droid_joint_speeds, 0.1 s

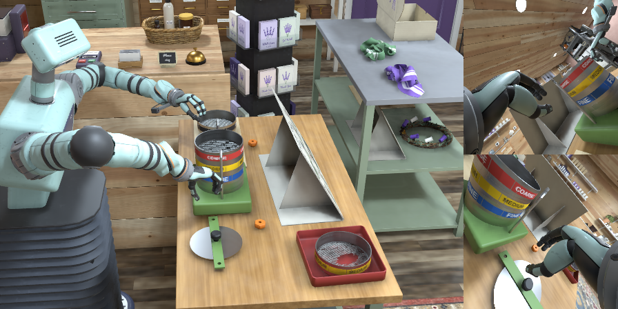R joints 129 75 -127 127 50 -37 99, 506 -169 922, 14 10 -99, 92 36 16, 42, tips 12 12 104, 18 67 105, 3 67 105. L joints 18 78 -14 118 1 15 66, 499 229 965, 55 -61 -57, -38 43 -82, 19, tips 12 -24 104, 18 -55 105, 4 -55 105. Torso joints 168. Base. Camera 487 -1530 1847, 6 86 -51, 100 -7 -1

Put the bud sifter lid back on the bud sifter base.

[-0.45, 0.06, 0.23, -0.43, 0.78, -0.07, -0.83, 0.48, 0.000, 0.000, 0.000, 0.000, 0.000, 0.000, 0.000, 0.000, 0.000, -0.01, 0.02, 0.04, 0.03, 0.02, -0.01, 0.01, 0.76, 0.000, 0.000, 0.000, 0.000, 0.000, 0.000, 0.000, 0.000, 0.000, -0.008, 0.000, 0.000, 0.00]
